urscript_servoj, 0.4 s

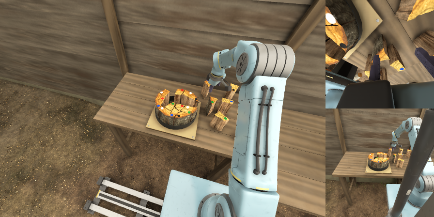R joints -9 44 1 82 -18 63 -66, 646 94 173, -1 0 -100, 85 -52 0, 72. Torso joints 532. Base. Camera 13 205 733, 59 17 -79, 27 -96 0
servoj([-0.1500, 0.7751, 0.0151, 1.4331, -0.3120, 1.0992, -1.1497])
rq_move(0)
set_torso([0.532])
set_base([0.000, 0.000, 0.0000])

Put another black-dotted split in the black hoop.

servoj([0.0531, 0.8869, 0.0913, 1.2113, -0.4224, 1.2295, -1.6082])
